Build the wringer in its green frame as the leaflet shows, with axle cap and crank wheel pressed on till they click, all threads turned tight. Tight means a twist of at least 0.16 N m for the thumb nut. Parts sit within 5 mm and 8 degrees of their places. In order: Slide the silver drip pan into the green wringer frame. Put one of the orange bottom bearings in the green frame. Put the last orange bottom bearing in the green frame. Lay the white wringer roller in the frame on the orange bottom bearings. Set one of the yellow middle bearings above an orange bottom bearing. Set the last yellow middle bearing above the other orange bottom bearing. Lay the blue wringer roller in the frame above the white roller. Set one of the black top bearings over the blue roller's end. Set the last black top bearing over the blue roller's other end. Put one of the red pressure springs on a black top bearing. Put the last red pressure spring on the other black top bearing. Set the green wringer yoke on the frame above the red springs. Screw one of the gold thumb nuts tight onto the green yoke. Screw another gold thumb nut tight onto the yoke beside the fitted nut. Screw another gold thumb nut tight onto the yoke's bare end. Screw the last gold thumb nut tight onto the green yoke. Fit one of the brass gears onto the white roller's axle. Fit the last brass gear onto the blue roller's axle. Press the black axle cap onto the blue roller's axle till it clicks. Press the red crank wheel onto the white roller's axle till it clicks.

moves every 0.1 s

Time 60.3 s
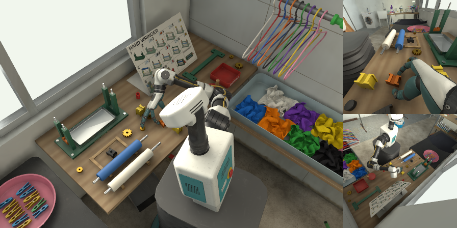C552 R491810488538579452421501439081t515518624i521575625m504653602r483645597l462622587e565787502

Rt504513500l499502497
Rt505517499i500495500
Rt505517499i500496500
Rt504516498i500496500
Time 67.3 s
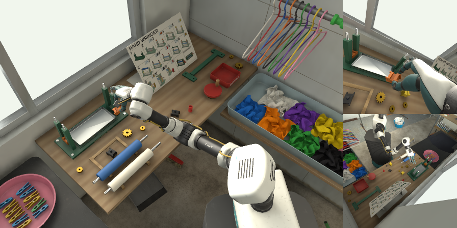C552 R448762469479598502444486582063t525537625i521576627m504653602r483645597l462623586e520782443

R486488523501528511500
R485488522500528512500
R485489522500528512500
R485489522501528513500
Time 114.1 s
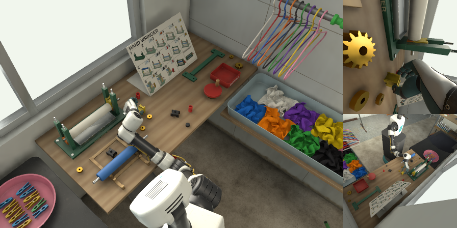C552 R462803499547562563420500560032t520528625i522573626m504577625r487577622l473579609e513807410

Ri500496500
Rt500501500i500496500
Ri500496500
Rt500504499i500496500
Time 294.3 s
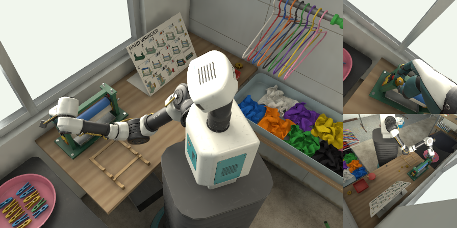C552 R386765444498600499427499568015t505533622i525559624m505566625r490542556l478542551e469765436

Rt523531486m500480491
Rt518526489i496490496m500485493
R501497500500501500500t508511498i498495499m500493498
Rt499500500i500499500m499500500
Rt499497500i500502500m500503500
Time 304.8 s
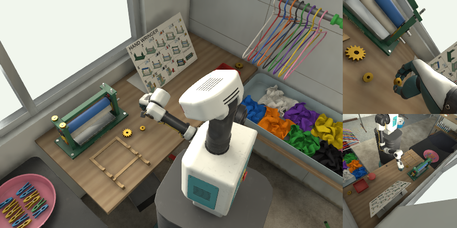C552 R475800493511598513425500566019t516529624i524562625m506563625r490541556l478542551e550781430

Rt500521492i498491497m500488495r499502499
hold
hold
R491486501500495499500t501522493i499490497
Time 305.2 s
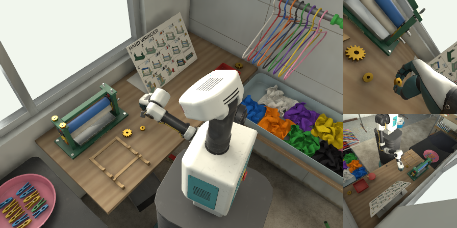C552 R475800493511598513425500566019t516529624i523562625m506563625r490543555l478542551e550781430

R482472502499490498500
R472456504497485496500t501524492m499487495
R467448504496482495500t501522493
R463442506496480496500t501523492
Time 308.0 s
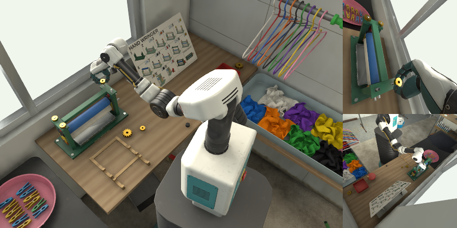C552 R422759506501599513400502492019t516529624i523562625m505563625r490543555l478542551e498742454

Rt501519494
hold
hold
Rt500518494i499492497
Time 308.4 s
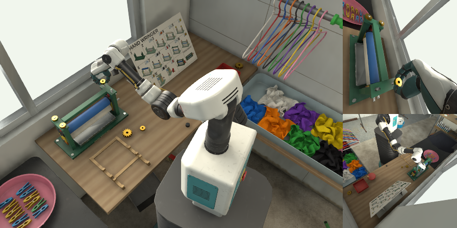C552 R422760506499599514400501491019t516529624i523562625m505563625r490543555l478542551e498743454

hold
hold
hold
hold
R501497498
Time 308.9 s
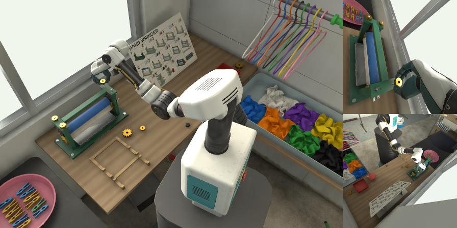C552 R422760506499599514400501491019t515529624i524562625m505563625r490543555l478542551e498743454

hold
hold
hold
R501498499500499501500
R501499500499499502500
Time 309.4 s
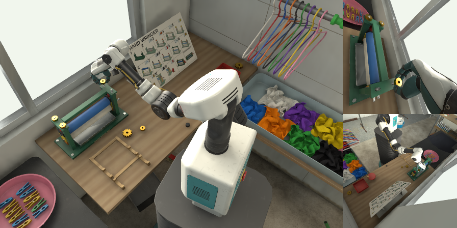C552 R422759506499599514400500491019t515529624i524562625m505563625r490543555l478542551e499743454

R501502500
R500506499t500519494
R500508498
R500507497
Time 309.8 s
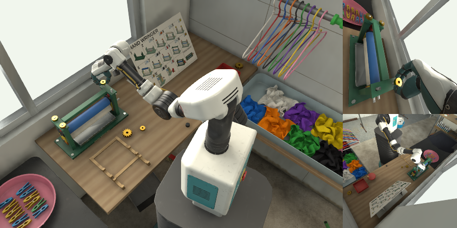C552 R422762506497599513400499491019t515529624i524562625m505563625r490543555l478542551e500744455

R501504498
R501500498
Rt501521493i499492497m501487493
Rt501519494i499492498m501487494
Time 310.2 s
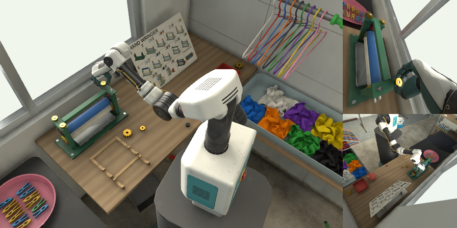C552 R422763506497599513400499491018t515529624i524562625m506564625r490543555l478542551e500745454

Rt501522492i498491497m500486493
Rt502526490i498489496m499484492
Rt502529489i498488496m499482492
hold
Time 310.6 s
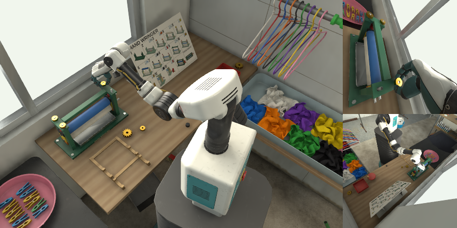C552 R422763506497599513400499491018t515530624i524561625m507564625r490543555l478542551e500745454

hold
R500498498500512500500t503527489
R500498498500525500500t503526490i497490496m499483492
R499498498500538500500t502522492i498492497m499485493
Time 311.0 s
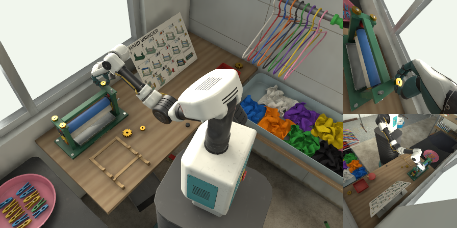C552 R422763506500599513401498513018t514530624i524561625m507564625r490543555l478542551e500747452

R499498498500545499500
R499498499501541499500t503522492i498491497
R499497499501533500500
R500497499501519500500
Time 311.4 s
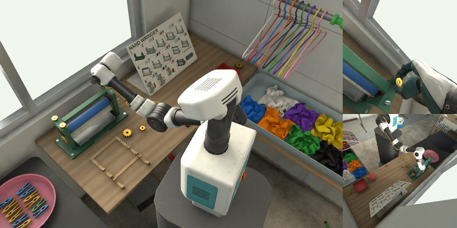C552 R421763506507599511421499561018t514530624i524561625m507564625r490543555l478542551e494749442

R501497498501508500500
R501497498
Rt504523492m498484493
hold
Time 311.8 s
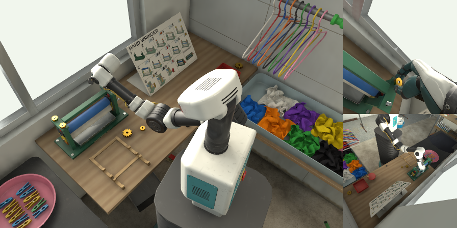C552 R421763506508599512423498564018t515530624i524562625m506564625r490543555l478542551e493749441

Rt502512497i499495499m500491497
Rt499500500i500499500m501500500
Rt499498500i500502500m502502500
Rt499496500i500504500m501504500
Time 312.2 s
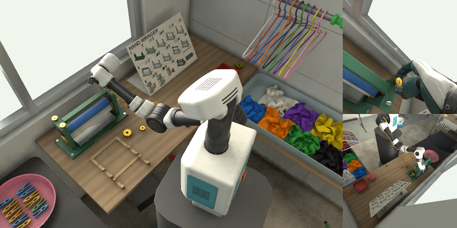C552 R421763506508599512423498564023t515528624i524564625m507567626r490543555l478542551e493748441

hold
hold
R500499499i500501500r500499502l500499501
Ri500502500r500498504l500498504
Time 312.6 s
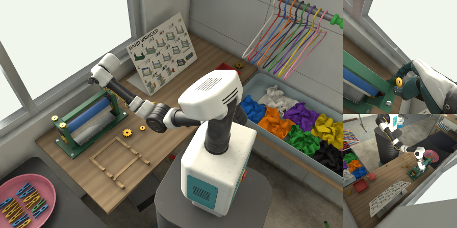C552 R421763506508599512423498564028t515525624i524567625m507569626r490542557l478541551e493748441

R501498500497495503500r501497505l501497504
R503498502492487508500m499500499r500499506l501499505
R505498503490475509500
R504498502494464505500r500500504l500500503
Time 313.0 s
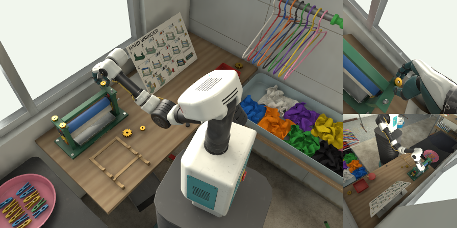C552 R422763507497600502410497543028t515525624i524568625m506569625r490541563l478540557e498749447

R502497500498462502500r500500502
R500497498499466501500r500500502l500500502
R503497497500477501500
R510498497500489500500l501500501
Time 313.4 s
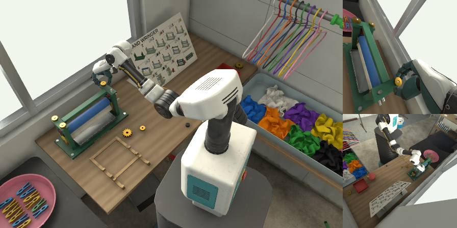C552 R422763507496600500400496503029t515525624i524568625m506569625r490541565l478540559e501744456

R512499506500497500500
R508499521m500499500
R499499523
R485498510i498493499
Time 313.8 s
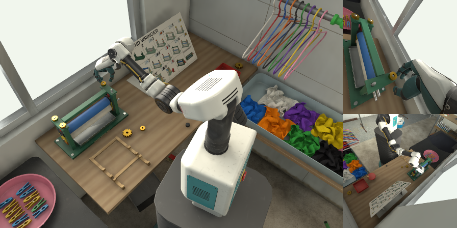C552 R423763513496600500400496502029t515525624i524570626m506569625r490541566l479539559e502741460

R480498490
R486497477i500499500
R496498472i500501500
R499498470t504501500
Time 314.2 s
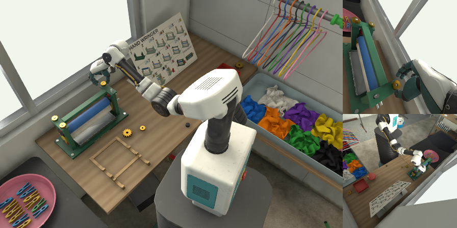C552 R419763506496600500400496503035t509519624i523568625m506569625r490541566l479539559e499741456

R505498474t508506500
R517499484t507508500
R522500501t502503500
R515500517t499500500
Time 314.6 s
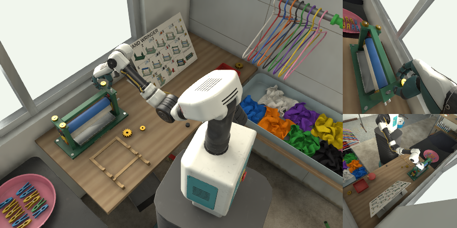C552 R424763502496600500400496502029t516526624i523569625m507571626r490541566l479539559e503749454

R506498528
R504499536
R497499528i500499500m499492498
R485498511i499493499
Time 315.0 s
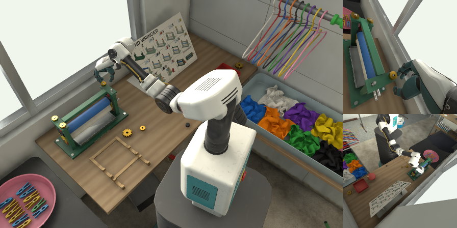C552 R423764514496600499400496503029t515525624i524570626m506568625r490541566l479539559e502741460

R479496489m500499500
R486496476i500499500m500501501
R496498472
R499499470i500501500m500501500
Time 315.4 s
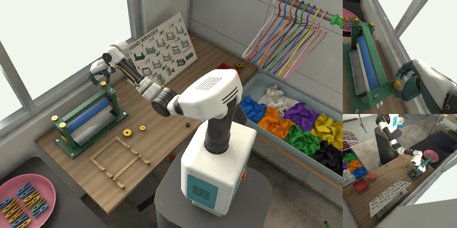C552 R419763506496600500400496503035t509519625i524568625m506569626r490541566l479539559e499741456

R505499474t508505500
R516499485t507508500
R522499502t502502500
R515499517t499500500
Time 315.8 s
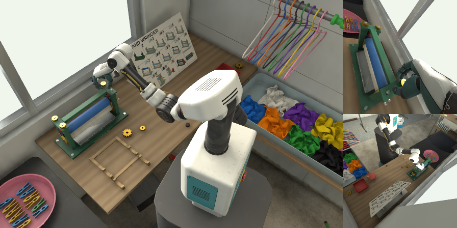C552 R424763502496600500400496502030t517526625i524569625m507571626r490541566l479539559e503749454

R506499527
R503499535m499495499
R497499528m499492498
R485498511i498493499
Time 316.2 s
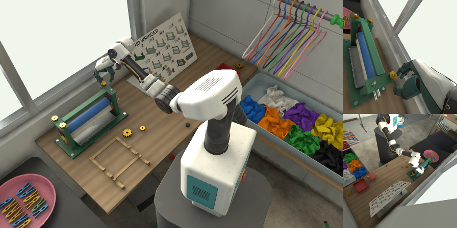C552 R423764514496600499400496503029t515525625i524570625m506568625r490541566l479539559e502741460

R480497489m500499500
R486496476i500499500m500501501
R495497472
R499498470
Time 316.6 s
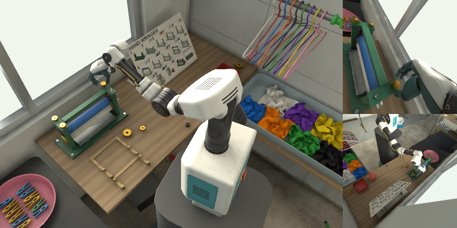C552 R419763506496600500400496503035t510519625i524568625m506569626r490541566l479539559e499741456

R505499474t507506499
R517499485t506508499
R522500502t501502500
R515499517
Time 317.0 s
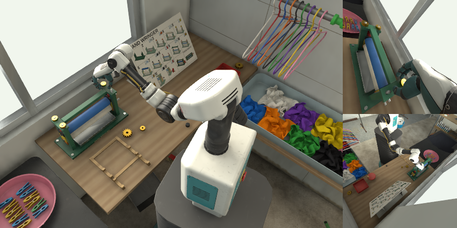C552 R424764502496600500400496502029t516525624i524568625m506571626r490541566l479539559e503749454

R506499527
R503499536m499495498
R497499528t499500500m499492497
R485498511m500497499
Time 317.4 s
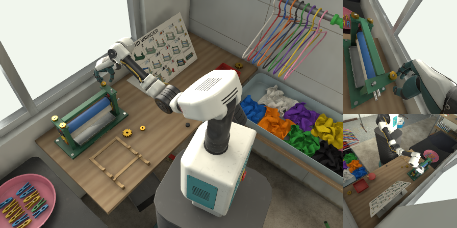C552 R423764514496600499400496503029t515525625i524570625m506568625r490541566l479539559e502741460

R480497489
R486496476m500501501
R496497472
R499498470t503501500
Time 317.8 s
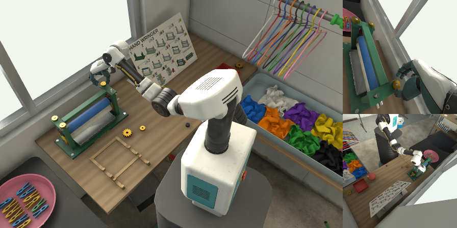C552 R419764506496600500400496503035t509519625i524569625m506569625r490541566l479539559e499741456

R505499474t507505500
R516499485t506507499
R522499502t501502500
R515499517
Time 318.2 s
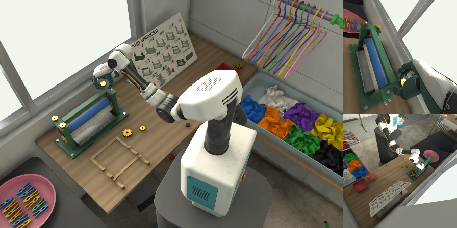C552 R424764502496600500400496502030t516525625i524569625m507571626r490541566l479539559e503749454

R506499527
R503499536
R497499528m499492498
R485498510
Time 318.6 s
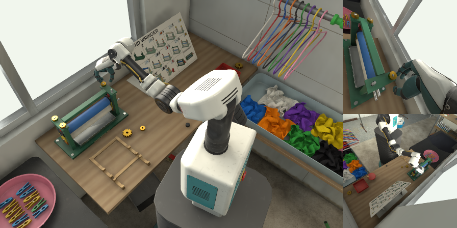C552 R423764514496600499400496503029t515525625i524570625m506568625r490541566l479539559e502741460

R480497489m500499500
R486496476m500501500
R495497472
R499498470
